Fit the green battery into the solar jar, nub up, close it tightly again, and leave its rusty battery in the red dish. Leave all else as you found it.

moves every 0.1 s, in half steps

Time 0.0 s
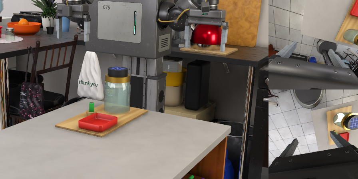C515 R447567665500600500589500454110e424470724 L561564617500600500411500546110e600482667

hold
R503502500499502499500 L501498504499508501500
R506506500497506497500 L504496507496518504500
R510516499493514493500 L509490516490538507500
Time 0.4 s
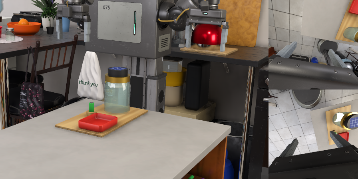C515 R447568664501600499587498451110e423470724 L562564618498600498416499553110e601483668

R516524499489522488500 L516482526485562511500
R523534498484532482500 L517482533479578513500
R530540497481540476500 L512488537475586514500
R533546495482544471500 L507498537471590515500
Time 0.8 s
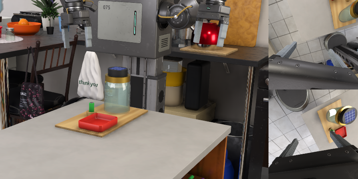C515 R452575664513598486572481434110e414474722 L565561625485598487455505589110e616488679

R532548493482544468500 L500504535471590515500
R533546492483544467500 L493510534468588515500
R530544492485544465500 L484512533465588515500
R530542492488544463500e453548478 L473516530462588515500
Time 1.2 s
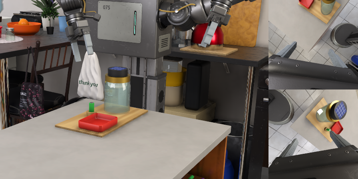C515 R459584662528591469542460419110e402482718 L563563632463591481513526596110e632507687

R529540490489542461500e456552475 L463518525461586513500
R529540490492540459500e453562472 L451518523457586515500
R528538489494538457500e452572471 L442516520455584516500
R525538489494538454500e449584470 L435516521454582515500
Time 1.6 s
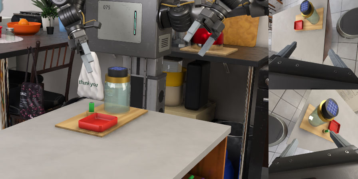C515 R464591660541581457510449414110e393494712 L554566635445582482554551567110e639526687

R523536490494536454500 L432512520452580516500
R525534489495534453500 L427510520451580517500
R525532489497530452500 L423506519448580517500
R525532486500528449500 L415504520445580517500
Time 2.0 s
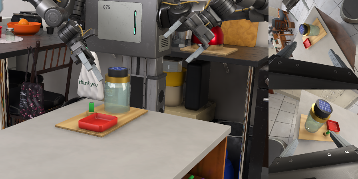C515 R470599658553562442468451419110e382515708 L538568640428569493569573501110e639532683

R522532486501526448500 L413502519447576516500
R521530487503526446500e451654509 L411502524445576514500
R519528485502524445500e464658516 L411500526444578515500
R519524485502520445500 L414500527443578514500
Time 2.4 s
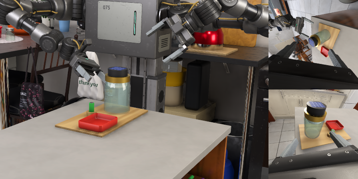C515 R474605655562541433440470426110e373544708 L520569645421561510545567441110e632545667

R519524485503516446500 L414500527444576513500e408570389
R515520487503512449500 L415502528444576510500e394548391
R511516488501510456500 L419506530444576507500e384530397
R508512490500508467500 L425510530443578505500e383504409
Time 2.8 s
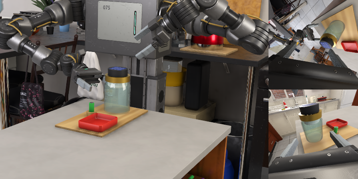C515 R477609652566522428427494432110e372570714 L504570650427563527499538408110e611556645

R506506495501504477500 L429514529443578503500e391466423
R504502499 L438518524443578500500e400436437
L447522518444578494500e399414448
L456526508444578489500e399398459
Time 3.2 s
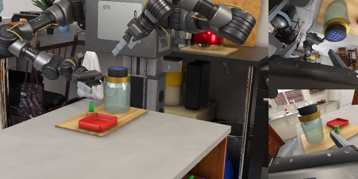C515 R477609651567518427426500432110e373576715 L491574655446576535449503414110e590546631

L465528494443578484500e397380475
R500500500 L477526478444576480500e398368492
L488522465445574474500e395358509
L500514452448568469500e394354528
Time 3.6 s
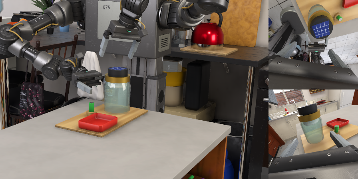C515 R477609651567518427426500432110e373576715 L487579650475594523412488455110e569520629

L512504435448562463500e395352548
L516496437456550467500e415376555
L514494453470534476500e437414546
L508498474484518488500e464454529
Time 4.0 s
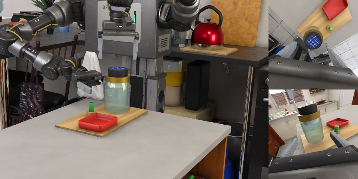C515 R477609652567517427426500432110e373576715 L489578639499600502401499486110e552496638

L505500488493508495500
hold
hold
hold
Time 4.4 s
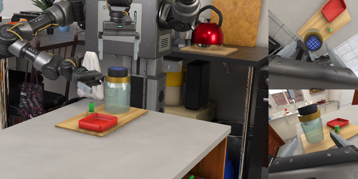C515 R478609651567518428426500432110e373576715 L490579638500600500401500489110e550493640

hold
hold
R507504493 L501508501
R514510485 L500518500
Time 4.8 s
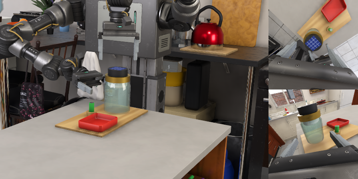C515 R478610651567518428426499432110e373576715 L490579638500600500401500488110e550494640

R526516472 L499532501
R533518462500500497500 L499542501
R540516458 L500548500
R539512460 L501548499
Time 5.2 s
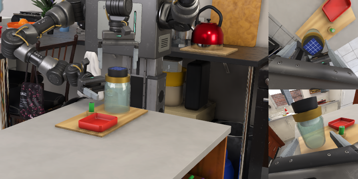C515 R485613643567517428427500432110e380579710 L489588638500600500401500488110e549498637

R539508460e543498467 L500546500
R535506461 L499544501
R530504468 L499536501
R520504477 L500526500
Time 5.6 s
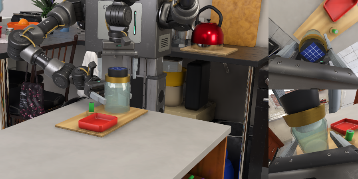C515 R492614636567517428427500432110e388580705 L489596638500600500401500488110e547504634

R512502489
L501504501
hold
R499498501500500500472 L500500500499500499467
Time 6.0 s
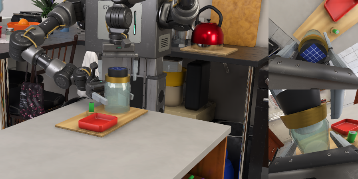C515 R493615635567517428426500432110e390580704 L490597638500600500401500488110e547505633

hold
hold
R500500500
hold
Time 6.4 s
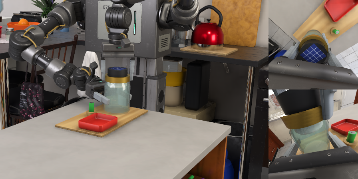C515 R492614635567517428426501432093e390580704 L490597638501600500401500488087e546505633

hold
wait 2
L500498500500454500500
L500498500500408500500e503504497
L500498500499380501500
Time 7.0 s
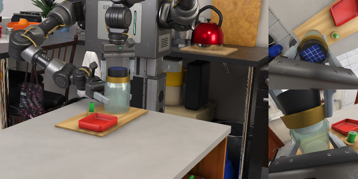C515 R493614635568517428427501432093e389579704 L489597638501600500408501460087e546505633

L500498500499380501500
L500498500499380501500
L500498500500382500500e503506497
L501498501500380500500e501498501
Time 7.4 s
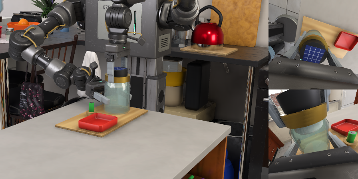C515 R492614635567517428427500432093e389580704 L489597638500600500468500405087e547508632

L501498501499380501500e498486507
L501498501497378500500
L501498501499380499500
L501498501500380500500e499506499
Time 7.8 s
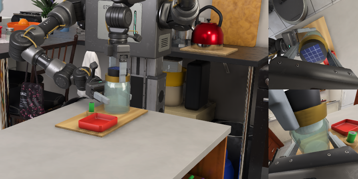C515 R492614635567516428427500432093e390580704 L489597638500600500548500412087e547507632

L501498501500380500500
R500500500501502501500 L500498503500382500500e496492504
L500498503499380499500e493486507
L500498503499380499500
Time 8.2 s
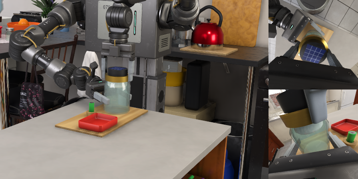C515 R492614635566516427426500433093e390580704 L489597638499600500597501477087e547506633

L500498503501380499500e497502500
L501498501501380499500
L500498503501380499500
L500498503500382500500e494490505
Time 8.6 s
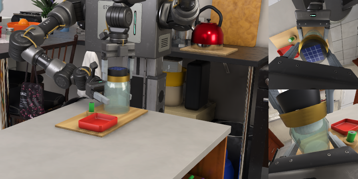C515 R492614635566517427426501433093e389580704 L490596638500600500583500556087e548508632

L500498503501390499512
L500498503501426499500e495488507
R501500499 L499498501501468499500
hold
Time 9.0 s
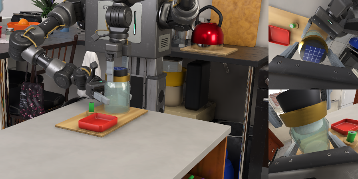C515 R492614635566517427426501433093e389580704 L490596638500600500543500590099e547505633

L500500500500508500500
L500500500500546500500
L500500500500588500500
L500500500500612500500e497488505
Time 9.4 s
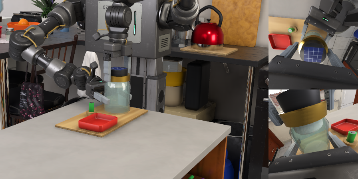C515 R493614635566517427426501433093e390580704 L489596638500600500567500574099e547505633

L500500500500616500500
L501500501500618500500
L501500501500618500500e498488507
L500500500500618500500
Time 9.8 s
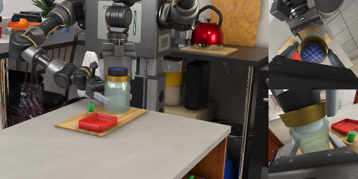C515 R493614635566517427426501433093e390580704 L489596638500600500600500502099e546503634

L500500500500618500500
L500500500500618500500
L500500500500618500500e495486507
L500500500500616500500
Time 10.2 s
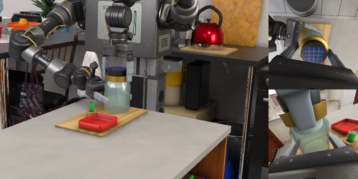C515 R493614635566517427426501433093e390580704 L489596638500600500577500436099e546501635

L500498500500616500500
L500500500500618500500e497488508
L500500500500610500500
L501500501500574500500
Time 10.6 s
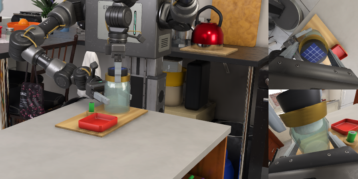C515 R493614635566517427426501433093e390580704 L489596638500600500497500400099e545498637

hold
L500500500500506500500
L500500500500500500478
hold
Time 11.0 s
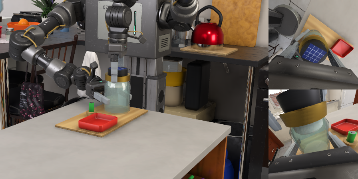C515 R493614635566517427426501433093e390580704 L489596638500600500484500401099e545498637

hold
hold
hold
hold
L501500501500492500500
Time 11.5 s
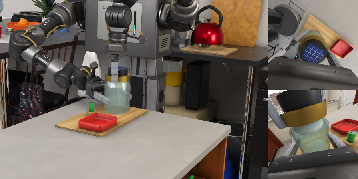C515 R493614635566517427426500433093e390580704 L489596638500600500484500401087e545498637

L500498500500454500500
L500498500500410500500
L501498501500386500500e502506496
L500498503500382500500
